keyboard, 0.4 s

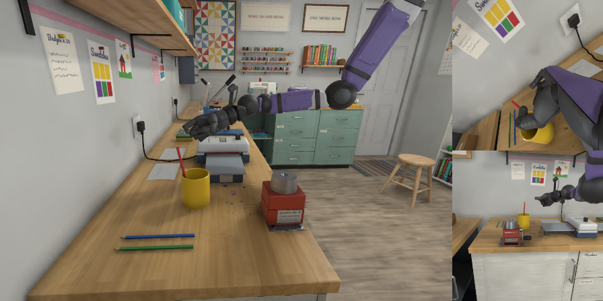R -92 162 634, -30 26 -92, -91 21 36, 24, tips 17 18 107, 17 78 105, 7 36 86, -9 31 78, -18 32 70. Base. Camera 353, 0 33 95, 100 -1 0

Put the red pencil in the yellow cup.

esc
